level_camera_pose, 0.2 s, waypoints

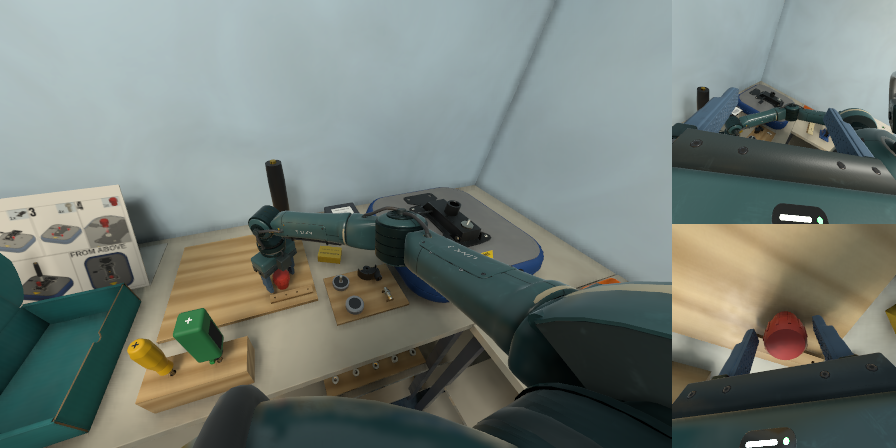R -159 529 403, 1 100 -1, 59 0 80, 70. L -316 -11 166, 82 7 57, 57 -15 -80, 110. Base. Head -21 39. Camera 570, 0 63 78, 100 0 0
R460632351501600499559500580070 L421497291582507557557485420110 B500500500 E500500

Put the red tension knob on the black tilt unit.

R460632351501600500559499580040
